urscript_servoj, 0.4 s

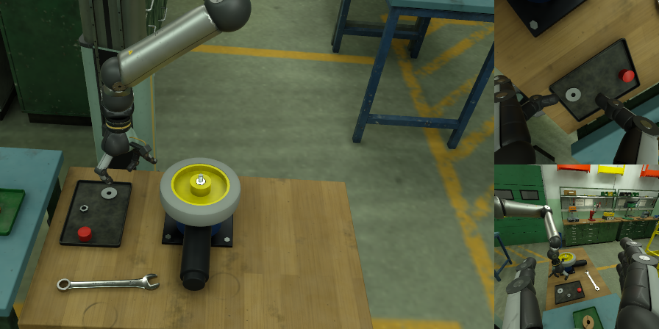R joints 48 48 -24 96 -65 42 139, 559 -124 552, 2 100 -7, 100 -1 8, 126, tips 0 -75 145, 23 74 147, 0 74 147, -23 74 147. L joints 83 45 -121 111 -54 -25 -53, 449 234 102, 15 2 -99, 90 -41 13, 52, tips 0 37 136, 23 -99 132, 0 -33 132, -23 -103 129. Torso joints 893. Camera 1364 672 1108, -72 -9 -69, -21 97 9
servoj([0.8454, 0.8355, -0.4127, 1.6692, -1.1281, 0.7346, 2.4176]) # right
rq_move(0) # right
set_thumb([0.000, -0.075, 0.145]) # right
set_index([0.023, 0.074, 0.147]) # right
set_middle([0.000, 0.074, 0.147]) # right
set_ring([-0.023, 0.074, 0.147]) # right
servoj([1.4518, 0.7838, -2.1098, 1.9401, -0.9447, -0.4345, -0.9226]) # left
rq_move(149) # left
set_thumb([0.000, 0.037, 0.136]) # left
set_index([0.023, -0.099, 0.132]) # left
set_middle([0.000, -0.033, 0.132]) # left
set_ring([-0.023, -0.103, 0.129]) # left
set_torso([0.893])

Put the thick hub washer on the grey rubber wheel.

servoj([0.8429, 0.8363, -0.4103, 1.6729, -1.1270, 0.7344, 2.4193]) # right
servoj([1.4032, 0.6041, -2.1350, 1.7435, -0.9485, -0.2647, -1.2260]) # left
rq_move(163) # left
set_thumb([0.000, 0.033, 0.134]) # left
set_index([0.023, -0.101, 0.130]) # left
set_middle([0.000, -0.027, 0.130]) # left
set_ring([-0.023, -0.101, 0.130]) # left
